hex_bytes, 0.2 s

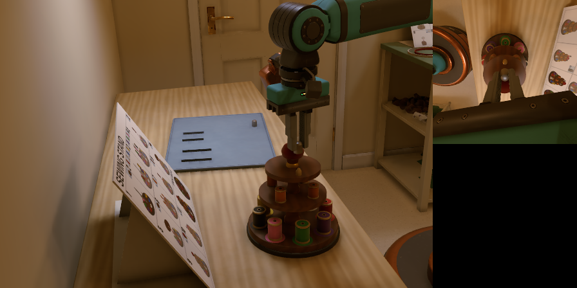R 138 372 866, 0 100 1, -92 1 -38, 16. Camera 601, -2 39 92, 100 6 0

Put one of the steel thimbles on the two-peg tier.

817806875800800800E72
